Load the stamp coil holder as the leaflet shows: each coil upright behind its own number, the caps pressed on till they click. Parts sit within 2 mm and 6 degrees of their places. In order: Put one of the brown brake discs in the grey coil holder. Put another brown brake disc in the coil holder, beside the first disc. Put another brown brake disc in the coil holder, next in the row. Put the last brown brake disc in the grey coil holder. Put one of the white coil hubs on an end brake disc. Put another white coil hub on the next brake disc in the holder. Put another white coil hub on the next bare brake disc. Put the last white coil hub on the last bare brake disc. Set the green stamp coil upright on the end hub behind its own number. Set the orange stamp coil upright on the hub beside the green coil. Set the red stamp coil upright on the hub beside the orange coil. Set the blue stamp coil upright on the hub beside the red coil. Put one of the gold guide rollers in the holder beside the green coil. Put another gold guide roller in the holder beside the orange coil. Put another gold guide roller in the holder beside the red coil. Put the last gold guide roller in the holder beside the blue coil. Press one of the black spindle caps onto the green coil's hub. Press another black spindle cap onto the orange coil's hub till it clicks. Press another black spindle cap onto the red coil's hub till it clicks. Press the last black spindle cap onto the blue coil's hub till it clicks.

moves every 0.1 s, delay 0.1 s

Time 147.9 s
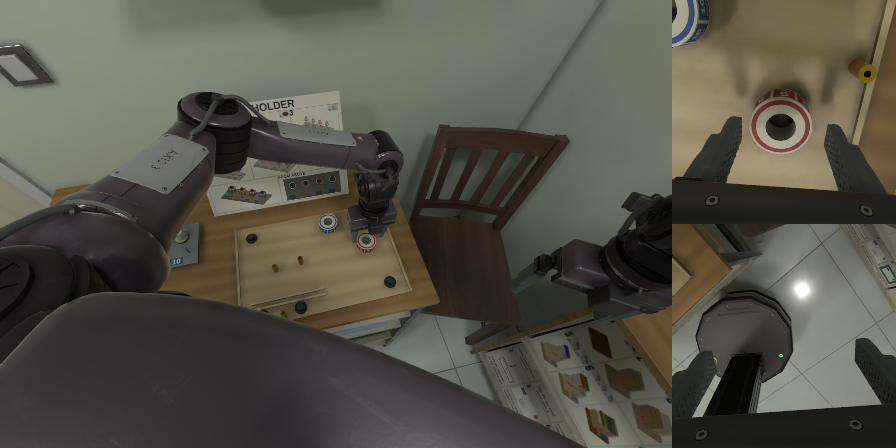C558 R586613284500600500593500462110e618513224 L521672346500600500597500523065e456570330 E522558

L497509496
L497512497
L498511498
L499510499
L499508500
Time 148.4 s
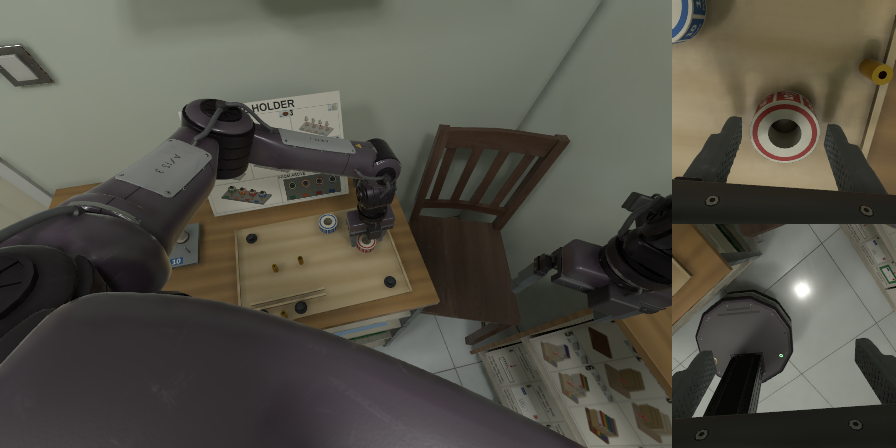C558 R586613284500600500593500462110e618513224 L521677345500600499597500523065e457573329 E522558

L499505499
hold
hold
L499499499501500500460
L499499500500500500460
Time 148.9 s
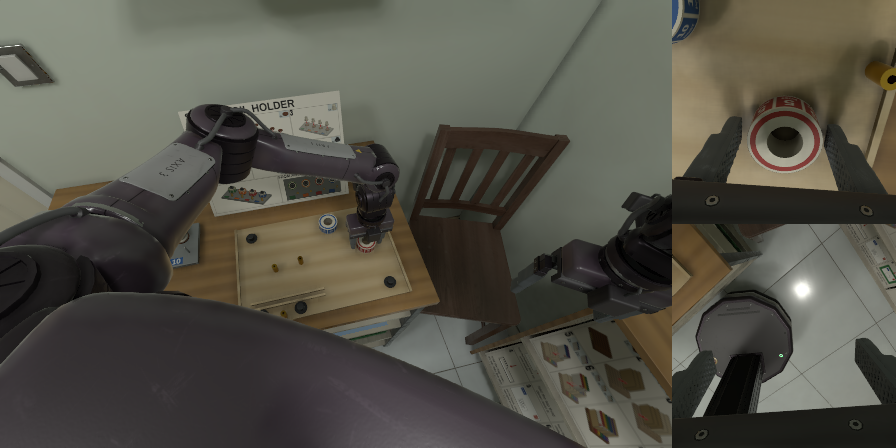C558 R586613284500600500593500462110e618513224 L521679345500600499597500523065e457574329 E522558

L499499499500500500460
L499499499
hold
L499499500500500500460
L499499499500500500490
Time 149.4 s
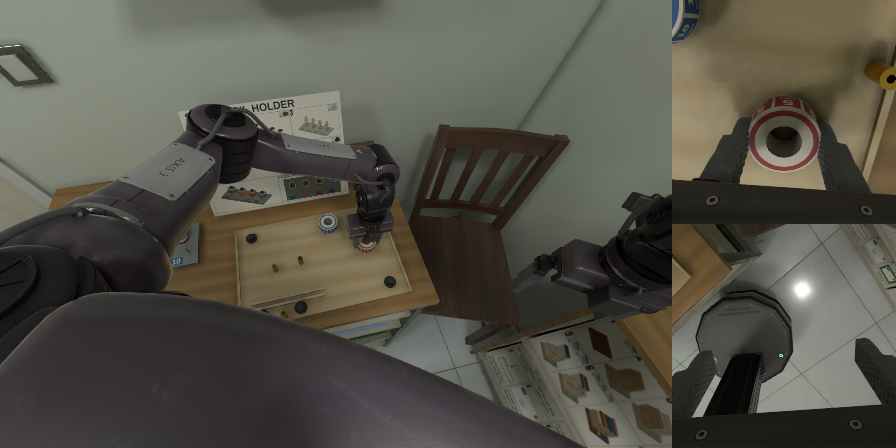C558 R586613284500600500593500462110e618513224 L521679345500600500597500523049e457574329 E522558

L499500499500500500490
L499500499500500500490
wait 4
L498487499
L497474499e493485505
L490464500e485479507
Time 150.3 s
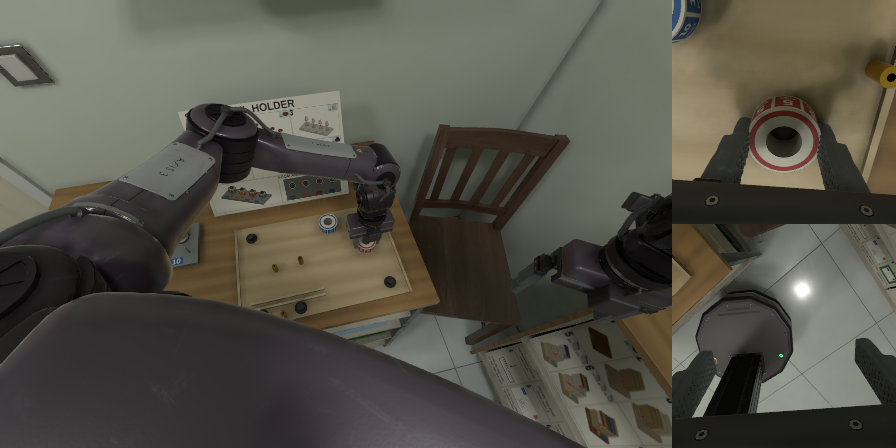C558 R586613284500600500593500462110e618513224 L520677345500600500597500523049e457573329 E522558

L479461500501500500500e477477507
L466467500e465481504
L455478499
L448490499500500500500
L446496500
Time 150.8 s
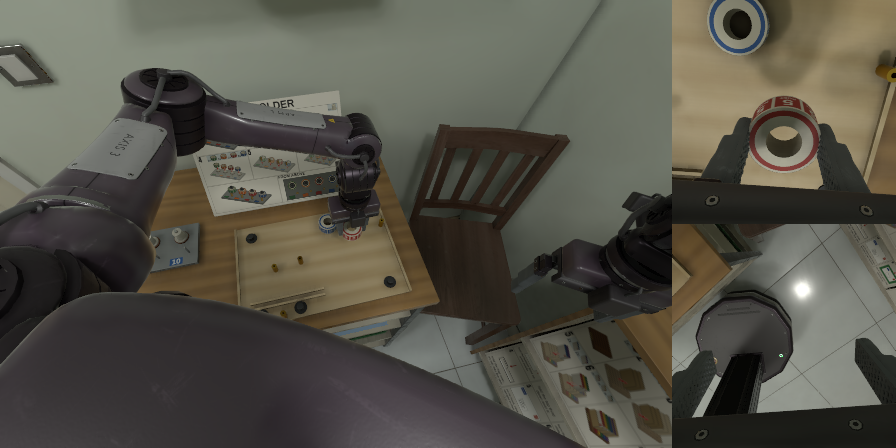C558 R586613284500600500593500462110e617513224 L507660345500600501597500523049e440563332 E522558

L446500499501500501500
L446500499
L446500499
L446499499501500500500
L446500499
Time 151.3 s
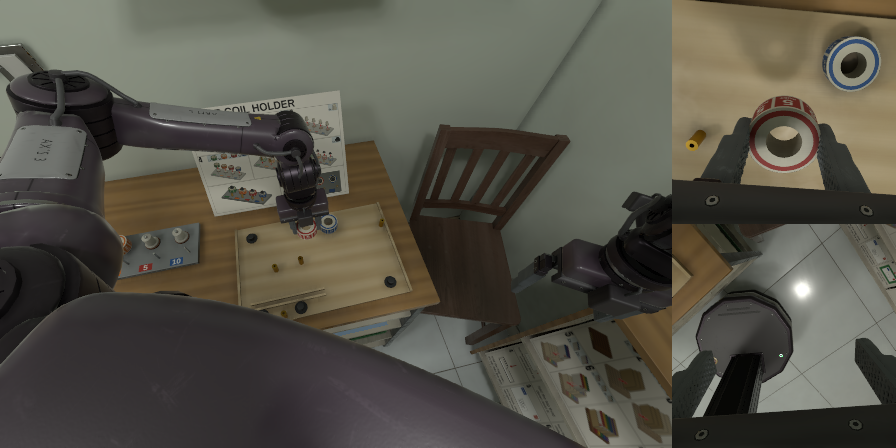C558 R586613284500600500593500462110e618513224 L478660345499600503597500523049e414560324 E522558

L446500499501500501500e463491474
L446499499501500501500e467492472
L448499500e469494470
L447499499501500501500e471495468
L447499499502500501500e473494467
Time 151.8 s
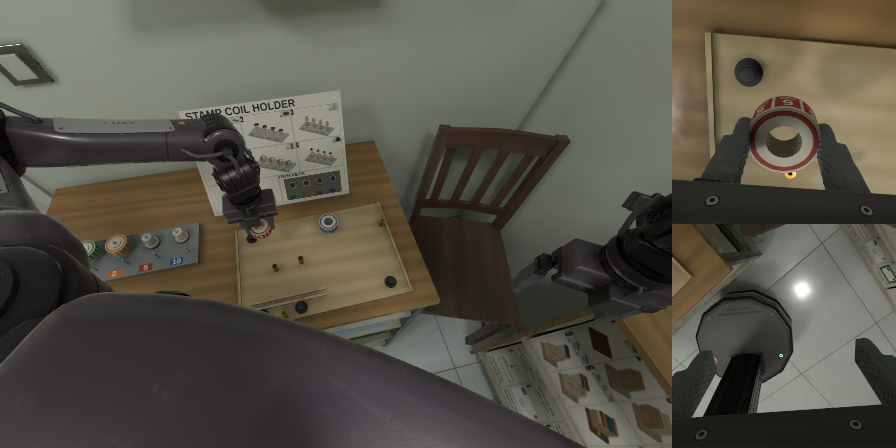C558 R586613284500600500593500462110e618513224 L448660345499600504597500522049e393556308 E522558

L447499499
L447499499501500500500
L447500499501500500500
L447499499502500501500
L447499499
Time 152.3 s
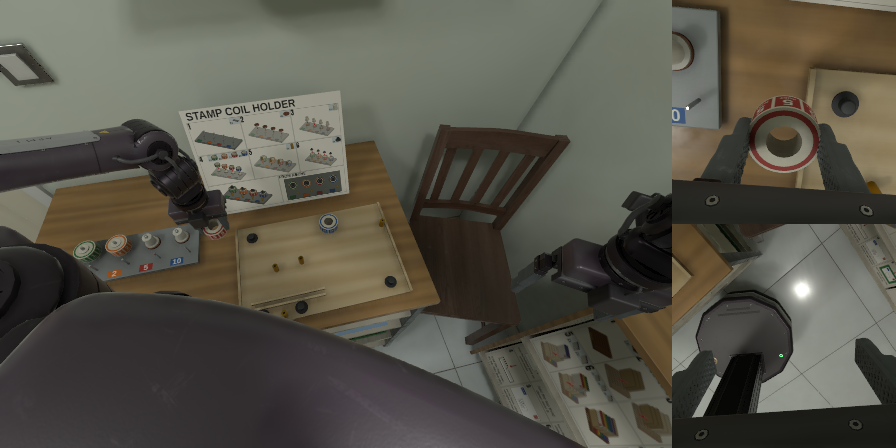C558 R586613284500600500593500462110e618513224 L419660345499600507597500522049e381553289 E522558

L447499499
L447499499501499500500
L448499499502500500500e495499485
L449500499e497500489
L451502499501500501500e498501495
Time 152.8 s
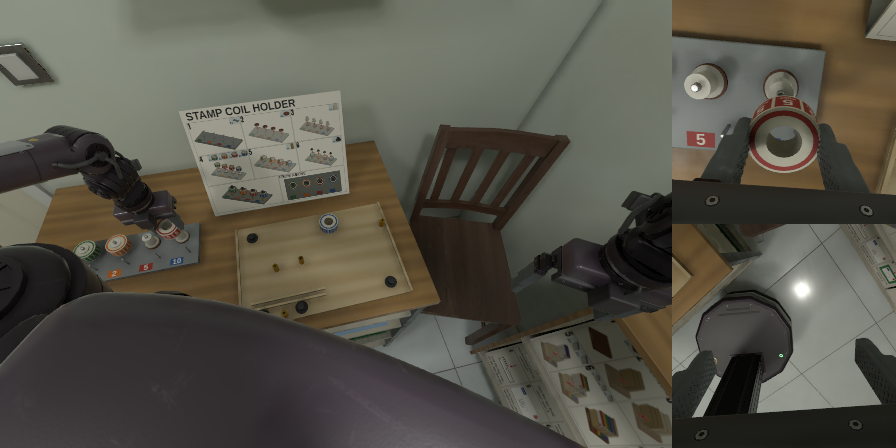C558 R586613284500600500593500462110e618513224 L390660345498600509597500522049e377551277 E522558

L459506499
L470509499
L485512499
L496512499
L500506499
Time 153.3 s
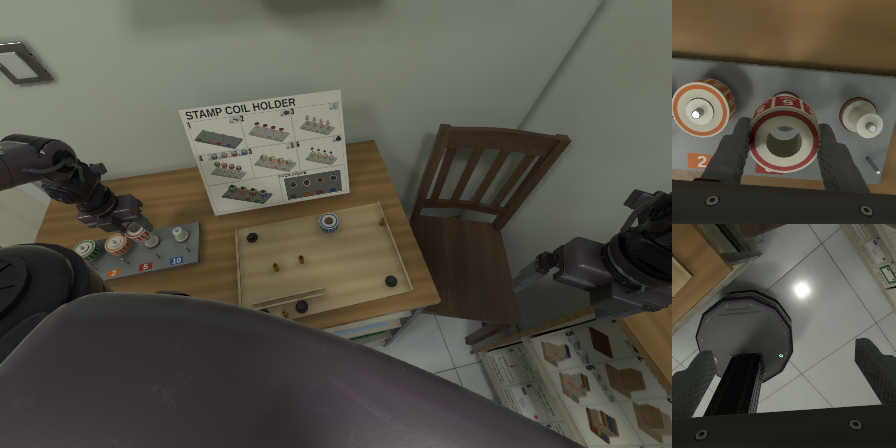C558 R586612285500600500593500463110e619513224 L371664345498600509597500522049e378551278 E522558

L500501498
hold
hold
hold
hold
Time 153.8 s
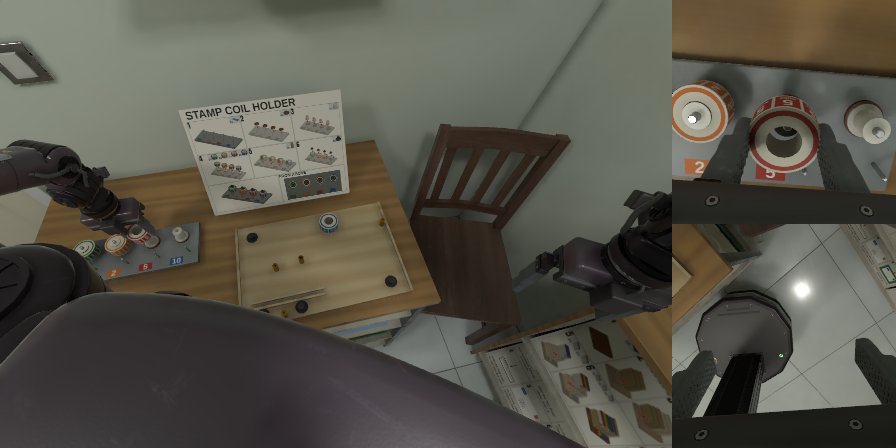C558 R586612284500600500593500462110e619513224 L370666345497599510597501522049e378551279 E522558

hold
hold
hold
L502498498
L503498498
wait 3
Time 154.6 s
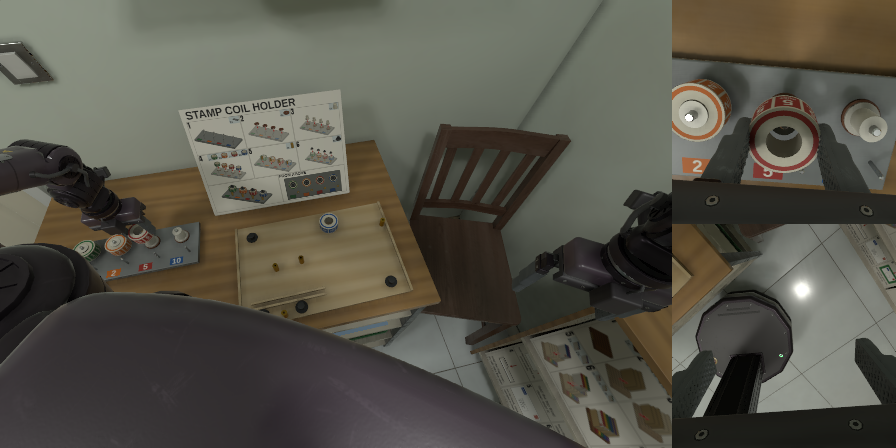C558 R586612284500600500593500462110e618513224 L371666345497599510597501522049e378551279 E522558

L500500499
L500502498
L501504498
L501504498
L501504499
L500503499
